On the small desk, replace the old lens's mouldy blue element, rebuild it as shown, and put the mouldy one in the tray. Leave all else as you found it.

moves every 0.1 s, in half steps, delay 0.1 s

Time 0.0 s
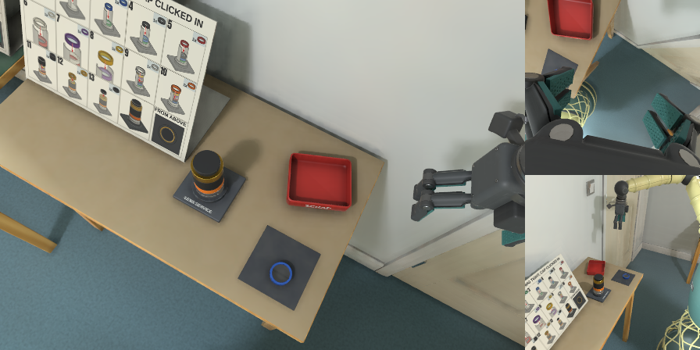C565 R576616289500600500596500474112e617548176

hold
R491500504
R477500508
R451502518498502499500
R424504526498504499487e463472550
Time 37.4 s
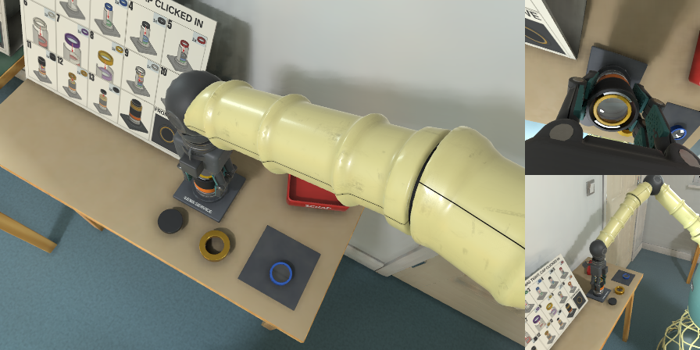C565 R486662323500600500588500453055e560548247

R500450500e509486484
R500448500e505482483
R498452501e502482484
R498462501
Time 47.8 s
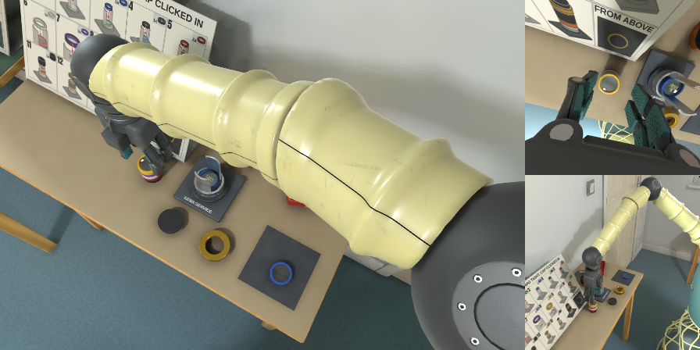C565 R459653329500600500588500453056e539547254

R583428480e571468447
R586460481e569480455
R578496482e561494469
R564526485e549506482
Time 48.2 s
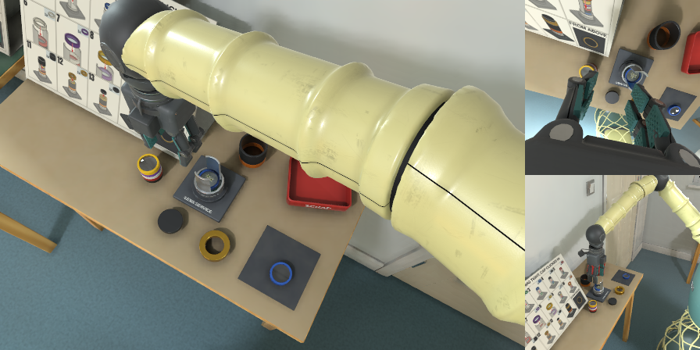C565 R477636325500600501588501453056e557539242

R545558488e531518500
R526588495e514528518
R513596497e503532528
R502586499e496530528
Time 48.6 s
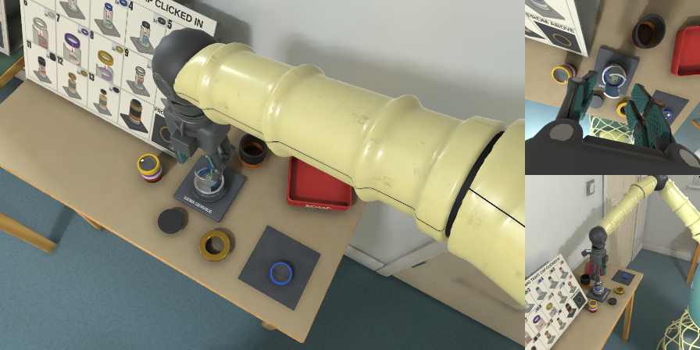C565 R485648323500600500588500453056e561543243

R501562498e494524521
R500542500
R500524500
R498514499
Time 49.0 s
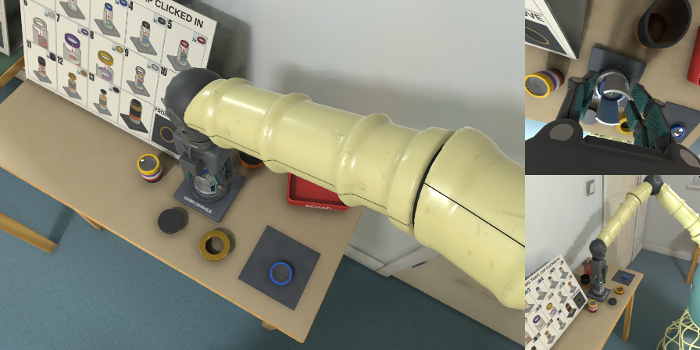C565 R486663323500600500588500453056e560548247

R499508498500500500473
hold
hold
hold
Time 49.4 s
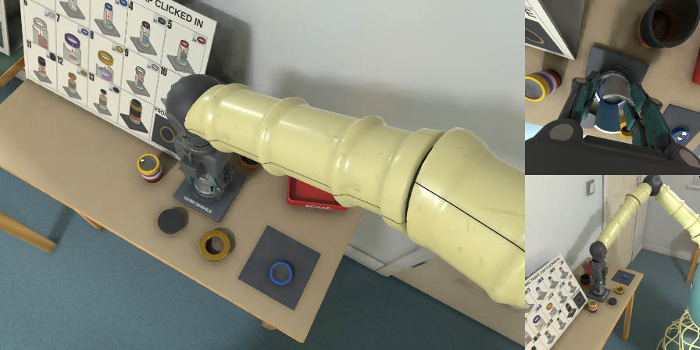C565 R486665323500600500588500453040e560549248

hold
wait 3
R500490500
R500480500
R500468500
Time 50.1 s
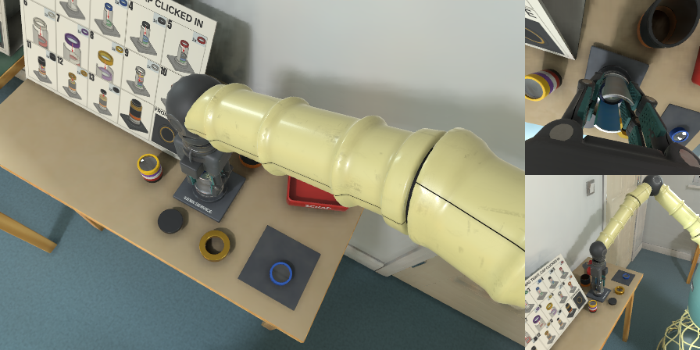C565 R486664323500600500588500453039e560549248

R500456500e508486486
R500448500e509484484
R500446500e505482483
R498452501e502484484
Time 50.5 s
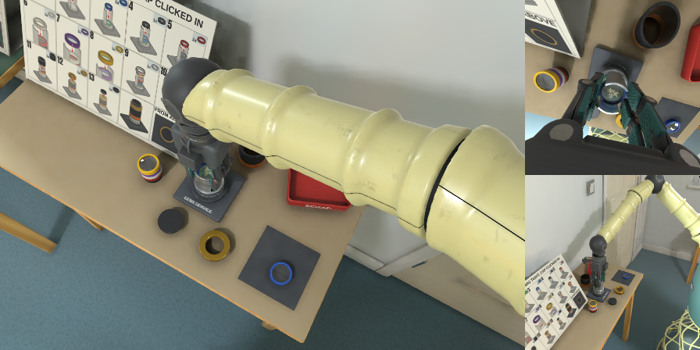C565 R486655323500600500588500453039e561545245

R498460501e501486488
R500478500
hold
hold
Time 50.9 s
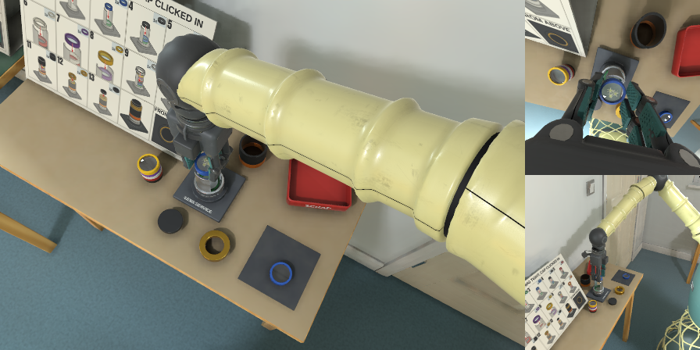C565 R486647323500600500588500453039e562542242

hold
R505486497
R514476494
R537482486
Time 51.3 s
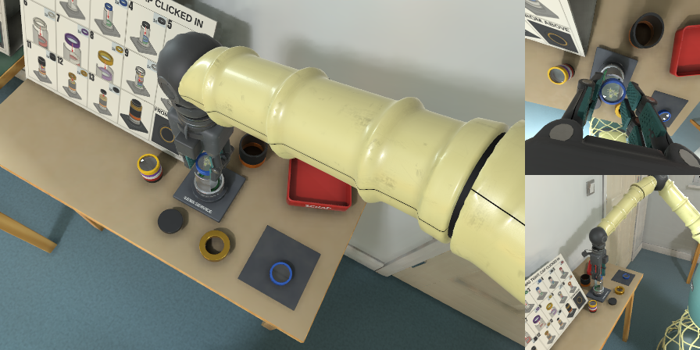C565 R487645322500600500588500453039e562542241

R560498477e550500468
R583524471e568510465
R597546465e572516464
R596566462e571524468
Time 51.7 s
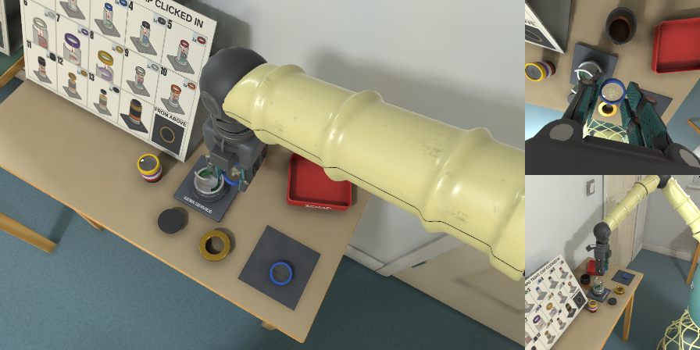C565 R502648317500600500588500453039e572542235

R586578466e562530478
R570584474e544530492
R549578482e529528502
R528560489
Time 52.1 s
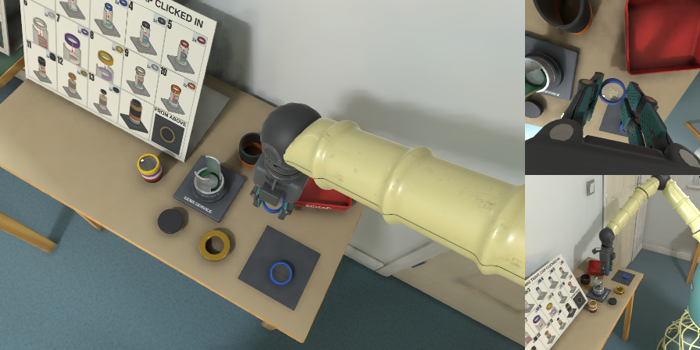C565 R520667310500600500588500453039e587549230

R512544495
R505528497
R500518500
R498510499
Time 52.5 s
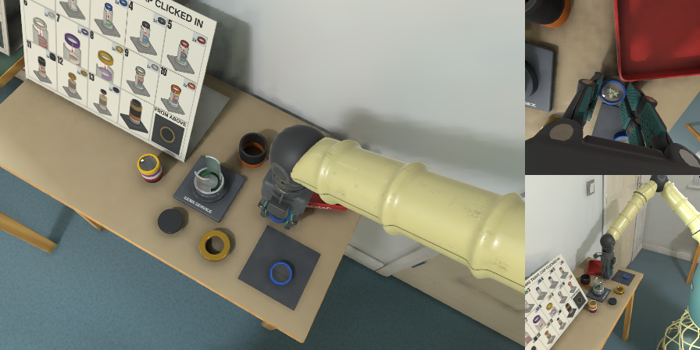C565 R522674310500600500588500453039e587551232

R498506499
R500504500
hold
hold
R500500500500500500517
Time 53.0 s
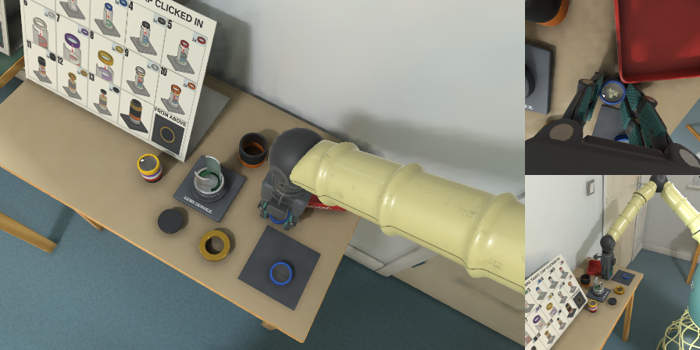C565 R522675310500600500588500453039e586552233

hold
hold
hold
R498498499
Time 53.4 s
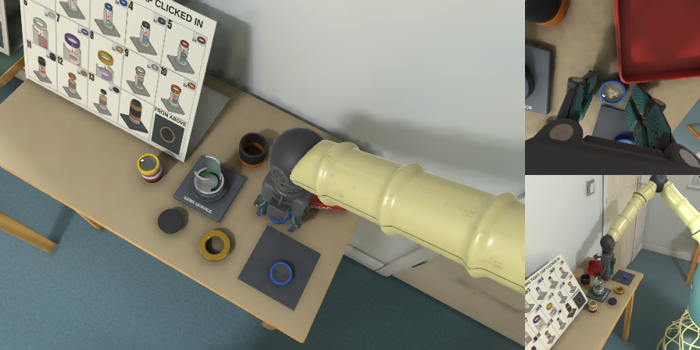C565 R522675310500600500588500453056e587552233

R499486498
R500474494e509492484
R501462475e514484471
R499458450e519472455
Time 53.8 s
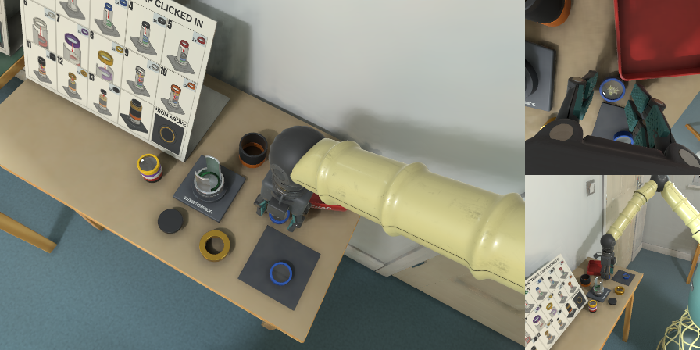C565 R522672309500600500588500453056e587551231

R497462420e525466441
R499470400e528466431
R501486399e527472435
R501500409e520480450
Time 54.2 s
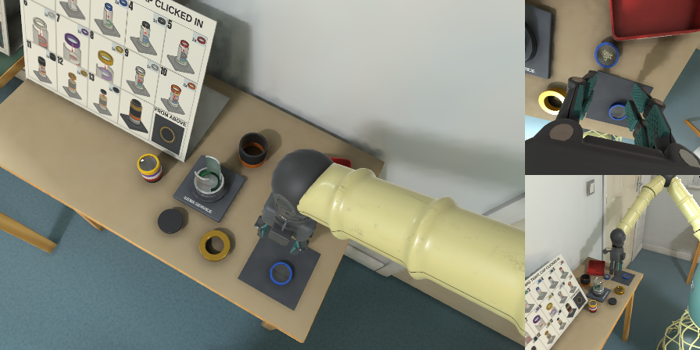C565 R521664293500600501588500453056e592544219

R499512435e512490472
R498518462e507498491
R500514485
R499506496
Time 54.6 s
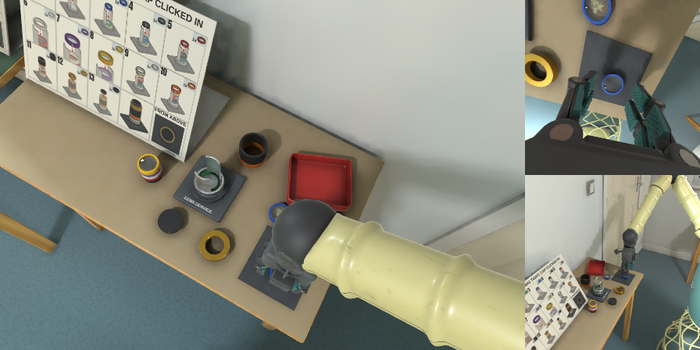C565 R521666279500600501589500454056e595541212

hold
hold
R501512504
R502524509
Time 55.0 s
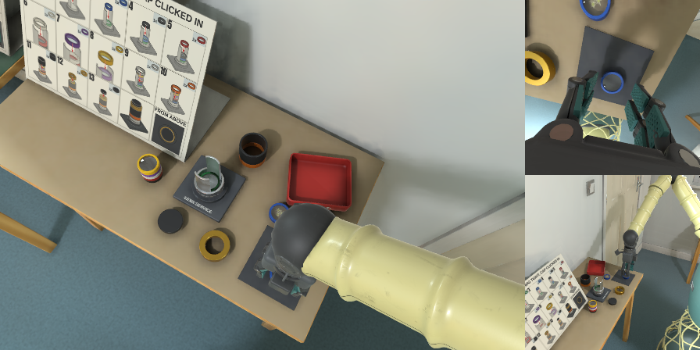C565 R521667278500600500588500453056e595541212

R500528506
R499524504
R498518501
R500512500
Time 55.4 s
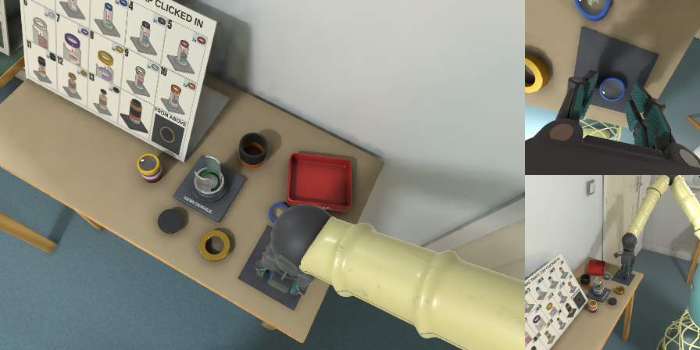C565 R522673280500600500588500453056e593543216

hold
hold
R500500500500500500473
hold
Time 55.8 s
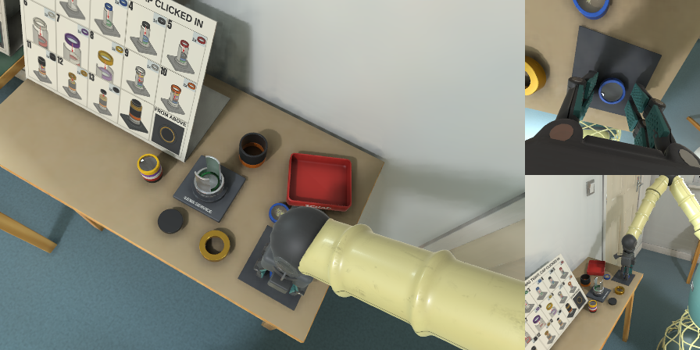C565 R522674280500600500588500453056e593543217

hold
hold
hold
hold
R498484501e507500491
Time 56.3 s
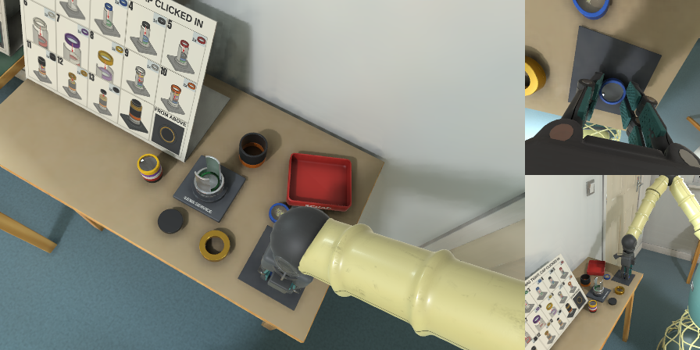C565 R522674280500600500588500453039e593543217

R495466505e506494485
R484444518e495486488
R469430537e480480498
R450428559e461480520
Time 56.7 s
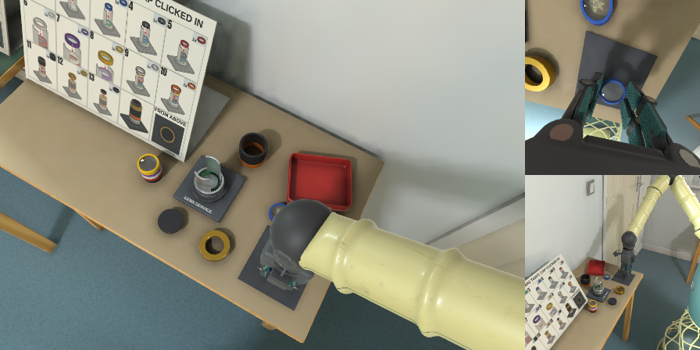C565 R520667281500600500588500453039e594542214

R438432574e448484537
R431440584e440490552
R428448588e436496559
R425460591e430500564
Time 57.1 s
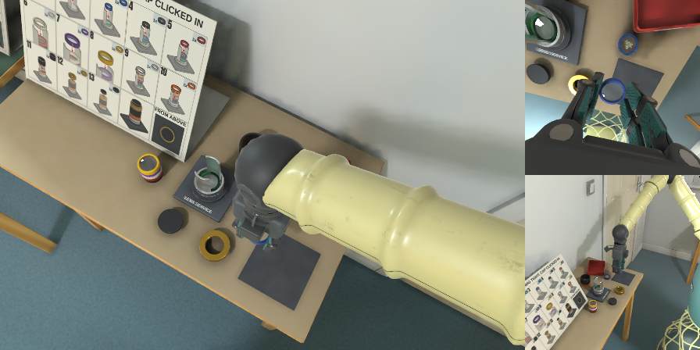C565 R508652296500600499588499453039e583538222

R423468590e428506565
R429482584e433514562
R440496573e441518554
R459510549e460516541
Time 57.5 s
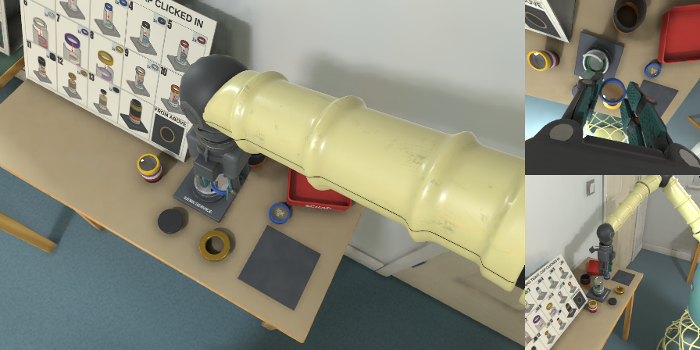C565 R492645315500600499588499453039e568540236

R478518527e478512525
R492514512e493508510
hold
hold
